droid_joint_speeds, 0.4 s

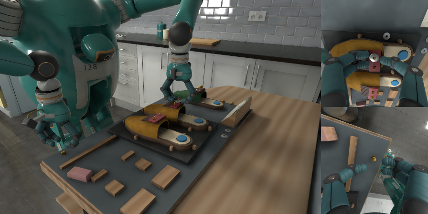R joints 77 83 -94 141 -108 65 59, 263 -261 840, -4 1 -100, -95 -31 3, 30, tips 0 -24 129, 12 23 130, -12 23 130. L joints 109 45 -107 101 -78 62 74, 438 94 893, -1 3 -100, 100 4 -1, 21, tips 0 20 130, 12 -19 131, -12 -18 131. Torso joints 477. Base. Camera 778 -489 1192, -53 73 -43, 81 58 0

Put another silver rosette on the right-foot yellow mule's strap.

[-0.01, -0.01, -0.01, -0.02, 0.00, -0.01, -0.01, 0.76, 0.000, 0.000, 0.000, 0.000, 0.000, 0.000, 0.000, 0.000, 0.000, 0.00, -0.09, 0.00, -0.40, 0.21, 0.08, 0.10, 0.83, 0.000, 0.000, 0.000, 0.000, 0.000, 0.000, 0.000, 0.000, 0.000, 0.003, 0.000, 0.000, 0.000]
